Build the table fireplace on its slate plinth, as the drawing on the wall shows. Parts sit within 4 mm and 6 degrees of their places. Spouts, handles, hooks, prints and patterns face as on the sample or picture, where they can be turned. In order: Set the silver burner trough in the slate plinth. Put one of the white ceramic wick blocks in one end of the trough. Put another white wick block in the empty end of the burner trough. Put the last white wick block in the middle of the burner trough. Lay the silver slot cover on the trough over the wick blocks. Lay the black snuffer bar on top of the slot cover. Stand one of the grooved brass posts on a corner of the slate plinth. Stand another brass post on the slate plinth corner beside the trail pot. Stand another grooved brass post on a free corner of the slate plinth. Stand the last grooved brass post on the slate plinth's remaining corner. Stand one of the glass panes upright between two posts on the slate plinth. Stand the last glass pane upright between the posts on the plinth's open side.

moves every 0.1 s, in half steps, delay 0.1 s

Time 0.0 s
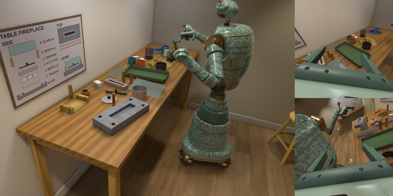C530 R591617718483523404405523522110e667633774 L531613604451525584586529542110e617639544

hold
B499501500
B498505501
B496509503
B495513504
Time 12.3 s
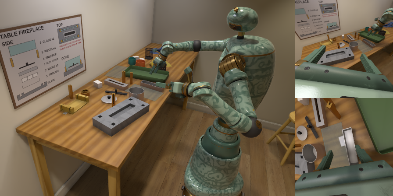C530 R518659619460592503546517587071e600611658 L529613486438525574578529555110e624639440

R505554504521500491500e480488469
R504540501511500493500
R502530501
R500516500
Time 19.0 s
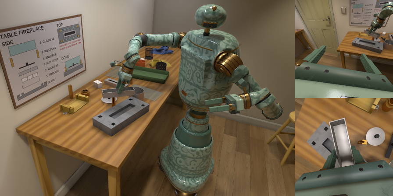C530 R465648525465593488468500595046e493592604 L570613440403525506513529595110e668639479

hold
hold
R510492491500490500500
R519492477500480500500
R525496467499472502500
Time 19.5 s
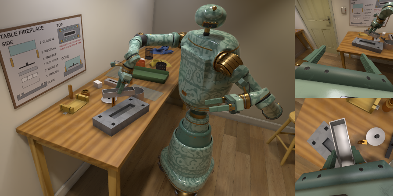C530 R466648524466593487463500593046e493592603 L570613441403525506513529595110e668639479

R529506464499468502500
R525522469498466499500
R517536479498464499500
R511544487500464500500
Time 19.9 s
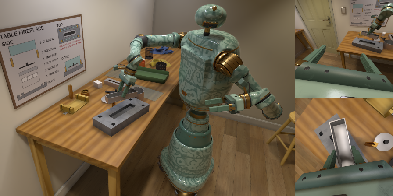C530 R471652516470593478441500581046e494596601 L570613440403525506513529595110e668639479

R509544493500466500500
R506538496500470500500
R504532500500476500500
R502528501500486500500
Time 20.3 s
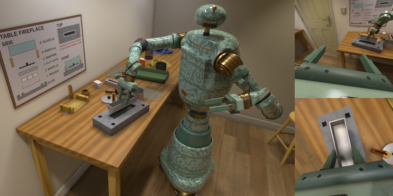C530 R473661515476593472424500565046e494601602 L570613440403525506513529595110e668639479

R501522503499494502500
R502512501
R502500501
hold
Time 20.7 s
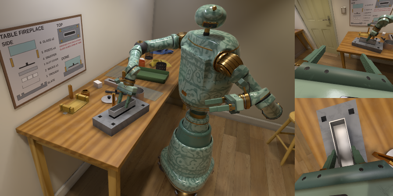C530 R473667515477593470420500560046e494605602 L570613440403525506513529595110e668639479

hold
hold
hold
R501494503
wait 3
R503500499
R503506499
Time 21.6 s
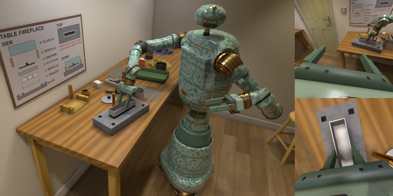C530 R473667515477593470420500560046e494605602 L570613440403525506513529595110e668639479

R502506501
R502502501500502500500
R502500501
R502500501
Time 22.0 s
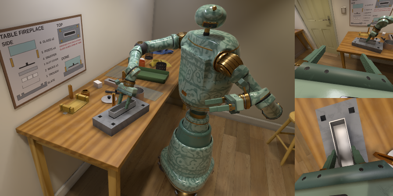C530 R473668514477593470420500560046e495606602 L570613440403525506513529595110e668639479

R499502502
R501506503
R502512501
R502514501
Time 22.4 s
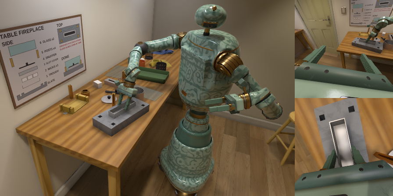C530 R473670515477593470420500561046e495607601 L570613440403525506513529595110e668639479

R500510500
R502506501
R502504501
R502502501
